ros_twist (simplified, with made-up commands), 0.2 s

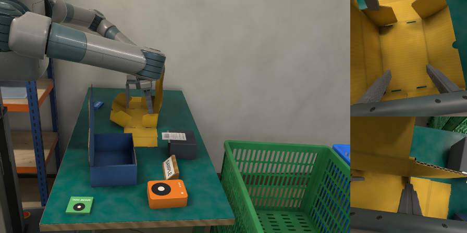R 549 159 96, 22 -2 -98, -7 -100 1, 0. L 507 329 43, -2 -29 -96, -100 7 0, 100. Base. Camera 358 -1138 695, 21 88 -43, 98 -19 9

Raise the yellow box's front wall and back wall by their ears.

right_twist: {linear: {x: -0.002, y: -0.001, z: 0.002}, angular: {x: 0.00, y: 0.00, z: 0.00}}
right_gripper: {position: 0.000}
left_twist: {linear: {x: -0.052, y: 0.044, z: 0.178}, angular: {x: 0.11, y: 0.02, z: 0.00}}
left_gripper: {position: 0.100}
cmd_vel: {linear: {x: 0.000, y: 0.000}, angular: {z: 0.00}}
